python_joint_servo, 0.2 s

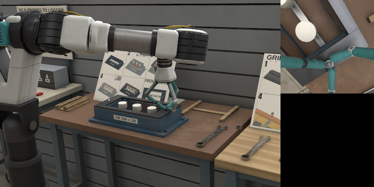R joints 67 72 -81 124 76 -83 124, 458 -335 904, 0 0 -100, 32 -95 0, 15, tips 0 -10 164, 19 1 167, -3 12 166. Torso joints 411. Base. Camera -872 -963 1467, 83 47 -30, 47 -88 -6
arm.servo_j([1.166, 1.257, -1.410, 2.168, 1.326, -1.445, 2.161])
arm.gripper.move(0.015)
arm.move_thumb(0.000, -0.010, 0.164)
arm.move_index(0.019, 0.001, 0.167)
arm.move_middle(-0.003, 0.012, 0.166)
torso.move(0.411)
base.move(0.000, 0.000, 0.000)

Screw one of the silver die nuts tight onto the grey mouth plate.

arm.servo_j([1.169, 1.245, -1.407, 2.154, 1.329, -1.451, 2.181])
arm.gripper.move(0.014)
arm.move_thumb(0.000, 0.008, 0.154)
arm.move_index(-0.017, -0.003, 0.146)
arm.move_middle(0.011, -0.012, 0.149)
base.move(0.000, 0.000, 0.001)
